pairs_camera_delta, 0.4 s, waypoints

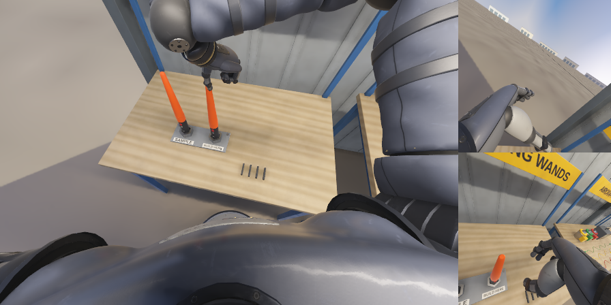R -29 -202 466, -11 32 94, 80 -53 27, 46, tips 15 17 124, 24 77 126, 6 78 126, -10 40 66, -21 39 59. L -503 -157 231, 2 -69 72, 100 4 1, 96, tips 15 12 123, 21 -106 124, 4 -106 125, -13 -107 122, -28 -104 102. Base. Head -8 64. Camera 747, 0 -44 -90

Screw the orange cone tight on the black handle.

R: position x=+17 y=+23 z=-17 rotation rx=+2.4 ry=+0.1 rz=-0.2 grip=-1 thumb thumb_x=+0 thumb_y=+0 thumb_z=+0 index index_x=+0 index_y=+0 index_z=+0 middle middle_x=+0 middle_y=+0 middle_z=+0 ring ring_x=+0 ring_y=+0 ring_z=+0 little little_x=+0 little_y=+0 little_z=+0 | L: position x=-1 y=+0 z=+1 rotation rx=+0.0 ry=+0.0 rz=-0.1 | base forward=+0 left=+0 turn_left=+0.0
